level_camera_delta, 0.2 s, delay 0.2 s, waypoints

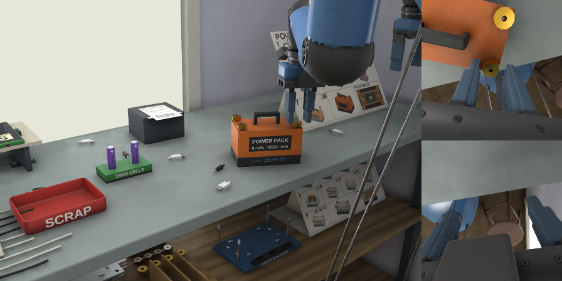R 542 228 1189, 0 100 0, 80 0 60, 94. L 201 303 944, 0 100 -1, 98 1 17, 32. Base. Camera 417, 0 36 93, 100 0 0

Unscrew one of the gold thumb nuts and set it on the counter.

R500500500 L499507500501500500480 B500500500
